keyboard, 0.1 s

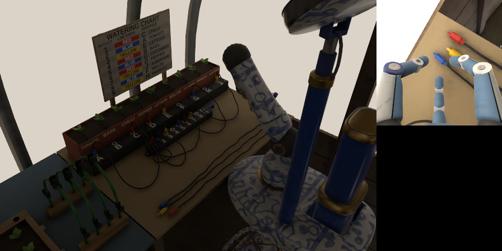R 366 981 1366, 54 77 35, -46 62 -64, 44, tips 0 -30 147, 26 15 147, -26 15 147. Base. Camera 1037, -1 62 79, 100 1 0

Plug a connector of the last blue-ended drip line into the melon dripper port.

> d2 f2 w1
